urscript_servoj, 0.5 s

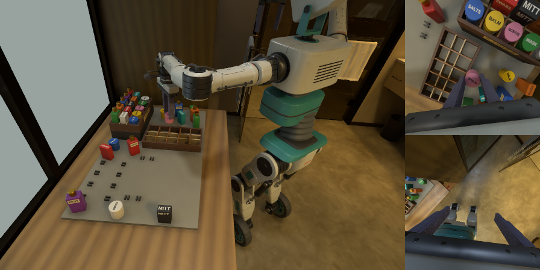R joints 152 20 -113 86 -34 99 -122, 363 -87 442, 0 0 -100, 0 -100 0, 128. L joints 68 98 -72 110 91 -85 101, 327 506 111, 0 0 -100, 100 -2 0, 41. Torso joints 355. Base. Camera -470 880 664, 64 -47 -61, -55 -83 6
servoj([2.6535, 0.3489, -1.9765, 1.4974, -0.5890, 1.7246, -2.1328]) # right
rq_move(0) # right
servoj([1.1878, 1.7097, -1.2609, 1.9176, 1.5961, -1.4858, 1.7640]) # left
rq_move(173) # left
set_torso([0.355])
set_base([0.000, 0.000, 0.0000])

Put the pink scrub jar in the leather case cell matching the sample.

servoj([2.6534, 0.3495, -1.9767, 1.4992, -0.5895, 1.7231, -2.1324]) # right
servoj([1.2508, 1.7974, -1.3349, 1.9954, 1.6057, -1.4688, 1.0844]) # left
rq_move(180) # left
set_base([0.000, 0.000, 0.0001])
